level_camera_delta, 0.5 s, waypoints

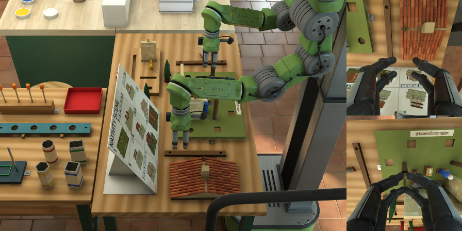R 160 1232 1517, 0 100 0, 0 0 -100, 2, tips 18 -7 146, 18 11 145, -18 5 146, -18 -5 145. L 32 1227 1079, 1 100 -1, 0 -1 -100, 34, tips 18 25 146, 18 -25 146, -18 -25 146, -18 25 146. Base. Camera 1383, 0 71 70, 100 -1 0

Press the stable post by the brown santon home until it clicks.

R500499500500500500512t500492500i500508500m500509501r500491501 L500500500500500500501t500500500i500500500m500500500r500500500 B500500500
